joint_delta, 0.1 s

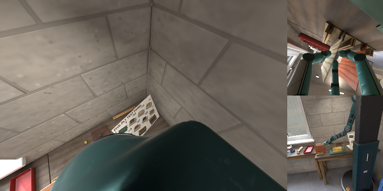R joints -54 11 52 -72 -16 -34, 356 431 98, 8 78 -62, -99 13 4, 26, tips 0 -21 152, 18 10 152, -18 11 152. Torso joints 835. Base. Camera 83 -46 968, 41 -37 -83, -66 -75 0

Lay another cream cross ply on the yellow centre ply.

R499503497497498504501t500500500i500500500m500500501 B500500500
